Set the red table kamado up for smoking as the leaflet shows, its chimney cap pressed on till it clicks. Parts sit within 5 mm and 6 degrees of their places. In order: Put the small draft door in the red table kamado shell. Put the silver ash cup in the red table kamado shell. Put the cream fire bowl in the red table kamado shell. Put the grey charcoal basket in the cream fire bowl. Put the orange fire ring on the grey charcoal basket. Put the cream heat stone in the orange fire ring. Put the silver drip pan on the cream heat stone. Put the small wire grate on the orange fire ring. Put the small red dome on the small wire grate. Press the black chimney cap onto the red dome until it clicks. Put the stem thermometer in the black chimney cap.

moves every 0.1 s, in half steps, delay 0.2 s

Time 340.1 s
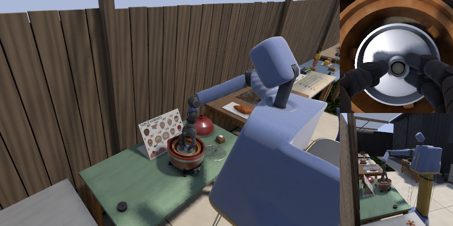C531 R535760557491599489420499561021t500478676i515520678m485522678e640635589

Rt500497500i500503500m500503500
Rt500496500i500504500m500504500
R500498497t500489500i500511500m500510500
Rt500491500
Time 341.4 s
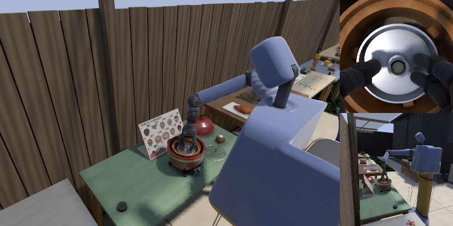C531 R535756557491599490420499561040t500468676i515531678m485531678e641633589

R547424516514502504500t500507498i500495499m500494498
R570442526517502505500t500502500i500499500m500498500
R585472534518502506500t500506498i500495499m500495498
R592498536518502506500t500497501i500500501m500502501e612500476
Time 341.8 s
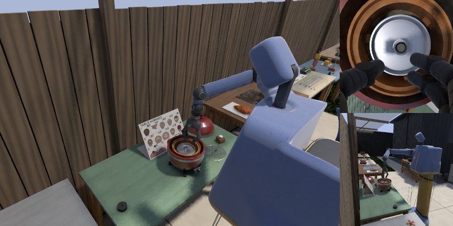C531 R545741561487599500422490561030t500473675i515528677m485526677e655625588

R593514535517502505500e612508470
R592518536517502505500e616514465
R592518536519502505500e618516458
R593522535519502505500e620518451
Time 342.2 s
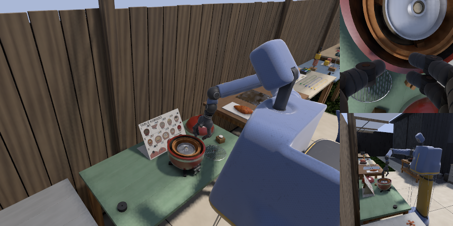C531 R565743570483598513423478560033t500471676i515528678m485527678e680626582

R592518536519502508500e623510438
R592520536518502506500e622514434
R592522536512502505500e613512426
R589530536507502502500
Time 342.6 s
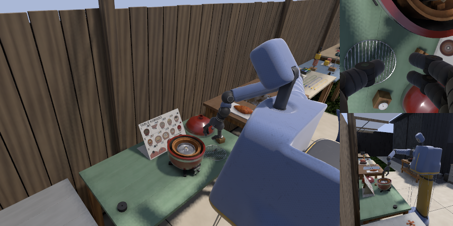C531 R586748579479594527425467558034t500471676i515528678m485527678e705629569

R579544534
R567562528501502502500
R546572519
R528574508
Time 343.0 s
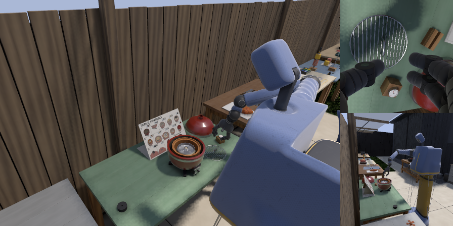C531 R603758587478593529426464558034t500471676i515528678m485527678e721631558

R513560503
R502540499
R499520496500500500500
hold
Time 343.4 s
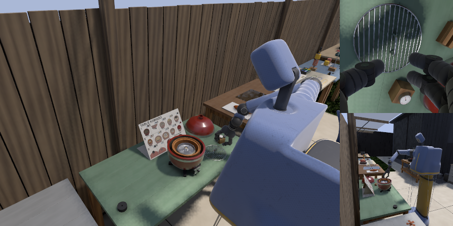C531 R607772589478593530427464558034t500471676i515528678m485527678e721634558

hold
hold
R491514505496502498500t500503500i500497500m500498500
R483536514489502496500i500497499m500497499e455508534
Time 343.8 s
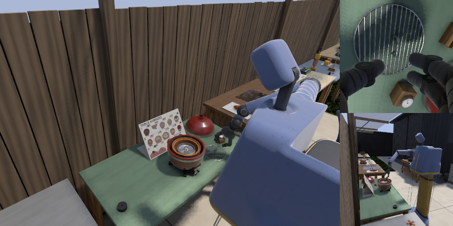C531 R607773589478593529427464558034t500471676i515528678m485527678e720634559

R475556520485502494500i500498500m500498500e431516546
R471568524482504494500t500502499i500497499m500497499e421518552
R475568520484504493500t500500501i500500501m500499500e426524545
R481558515488504495500t500502500i500498500m500497500e441526532
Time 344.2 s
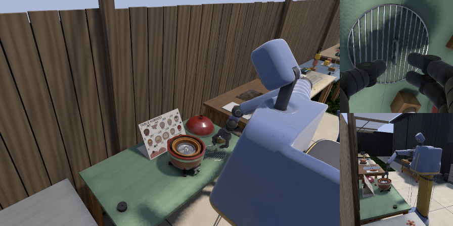C531 R602785593482596520427473563029t500474676i515525678m485525678e706637568

R493546504t500502500m500499500e460520520
R497534500t500502500i500498500m500498500
R500516497500500500500t500503499i500497499
R500504497t500499500i500499500m500501500
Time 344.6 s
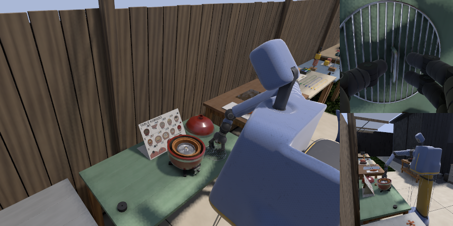C531 R600797596485598514427479566025t500476676i515523678m485523678e697641573

Rt500500501m500500501
Rt500503500i500497500m500497500
Rt500504500i500496500m500496500
Rt500505500i500495500m500495500
Rt500505500i500496500m500495500
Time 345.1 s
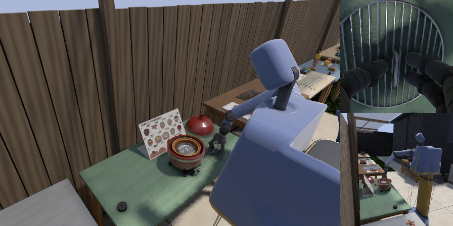C531 R600798595485598514427479566021t500477677i515521678m485522678e696642574

Rt500504500i500496500m500495500
Rt500505500i500495500m500495500
Rt500505500m500495500
Rt500505500i500495500m500495500
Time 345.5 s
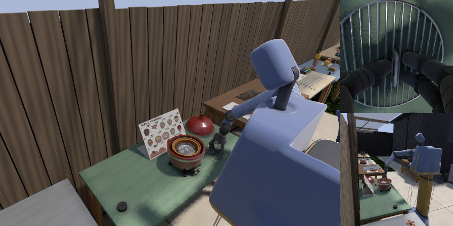C531 R600798595485598514427479566011t500483676i515516678m485516678e696642574

Rt500505500i500495500m500495500
Rt500505500i500495500m500495500
Ri500495500m500495500
Rt500502499i500499499m500498499
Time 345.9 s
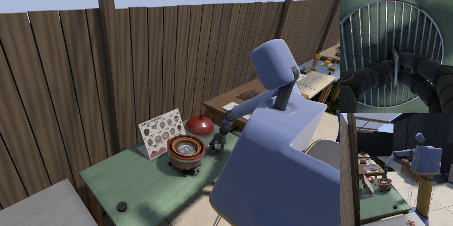C531 R600798595485598514427479566000t500489677i515511678m485511678e696642574

Rt500504497i500497498m500497498
Rt500505497i500497498m500497498
Rt500504498m500498499
R500492497t500504498m500498499
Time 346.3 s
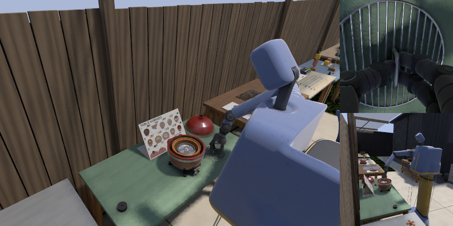C531 R600798596485598514427479566000t500491676i515508677m485507677e696642574

R500474497m500497499
R500454497t500505498i500497499
R499430498
R500410497m500496498
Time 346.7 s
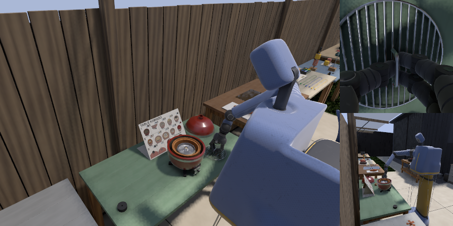C531 R600796595485598514427479566000t500492675i515508677m485507677e697641573

R499398498t500505498i500496499m500495498
R500394497t500506497i500495498e532470482
R497392497m500495498e530470483
R495394497m500495498e524472485
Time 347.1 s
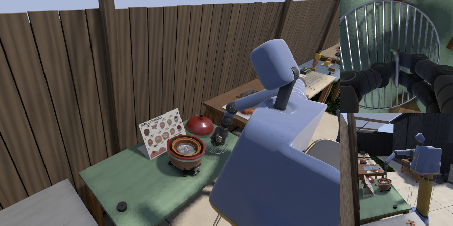C531 R600775595484598514428479565000t500492675i515507677m485507677e707634568

R489396493t500506498
R479398486500502500500
R463406476501504502500
R448418468504504502500m500495498
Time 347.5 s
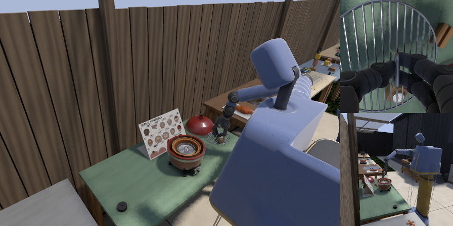C531 R598753595484598515428478566000t500493675i515506677m485506677e712628565

R430438459504504502500
R418456451501504502500i500495498e435486540
R412476446501504502500e420486545
R410490447504504502500e412492544
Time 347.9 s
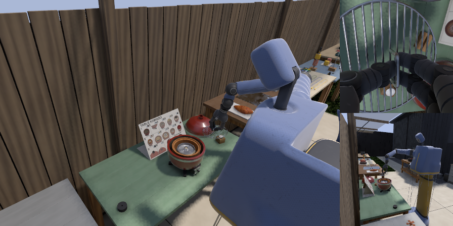C531 R588739589483597517430475567000t500493675i515506677m485506677e707627569

R412496446503504503500e410498545
R413498444503504503500e405500542
R413498444503504503500e400500538
R412498443503504503500e396504534
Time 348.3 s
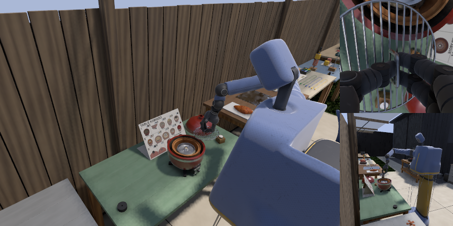C531 R569736578482596520433473569000t500493675i515506677m485506677e686624579

R410498444504504505500e393504530
R413500444504502505500m500494498e394502525
R421502451503502503500e402506516
R432506458503504503500e412508512
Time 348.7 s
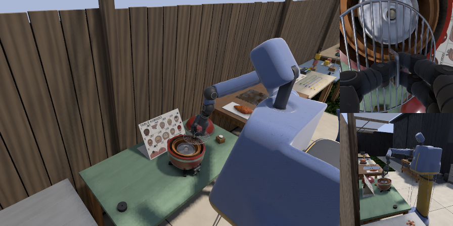C531 R547737565480595523436469570000t500493675i515506677m485506677e654624588

R458518470
R482524484m500495498
R498516494
hold
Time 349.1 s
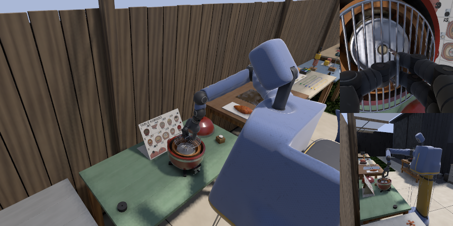C531 R534741557479595525438468571000t500493675i515506677m485506677e639626590

R500496497
hold
R499498496501500502500
R499508496502502506500
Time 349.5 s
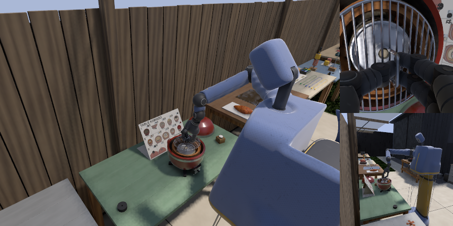C531 R534742557479595524438468571000t500493675i515506677m485506677e639627590

R499522496505504509500
R500530497505504509500
R500532497
R502528496501502502500e506518498
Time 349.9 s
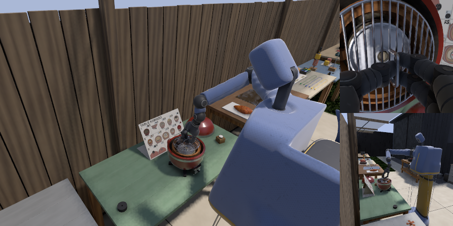C531 R534746557475593527440463571000t500493675i515506677m485506677e641632590

R499520496t500505498i500497499m500496498
R499512496499500498500t500502500i500499500m500499500
R502506496496500495500t500499500i500501500m500501500
R500498497494500492500t500498500i500502500m500502500
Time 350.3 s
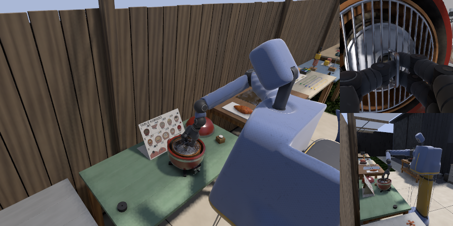C531 R534752557474593528442462572000t500493675i515506677m485506677e640635589

R500496497491500489500t500497500i500503500m500503500
R499496496488500489500t500496500i500505500m500505500
R499496496490500490500t500487500i500513500m500513500
R499494498492500491500t500485500i500515500m500515500
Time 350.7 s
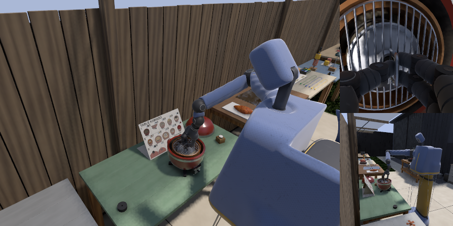C531 R534753557480595523440470574000t500490676i515509677m485508677e638633590

R499494498492500491500i500512501
hold
R500496497m500503501
hold
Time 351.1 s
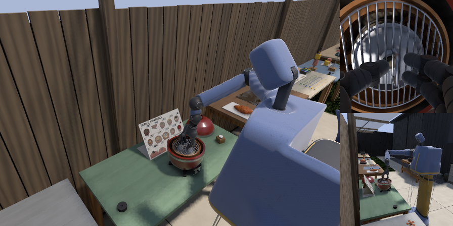C531 R534753557486598517438478575022t500476676i515522677m485521677e635632590

hold
Ri500501500
hold
R500494497t500495501i500505501m500504500
R500478497t500487500i500513500m500513499
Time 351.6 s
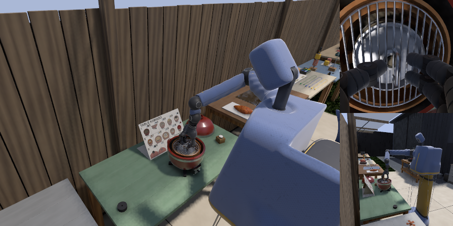C531 R534753557487598516438479576027t500475676i515524678m485524678e635632590

R502456499t500481500i500519500m500519499e510474500
R504432505m500516500e520460502
R510418518503498500500t500491500e533454499
R521432545506496501500
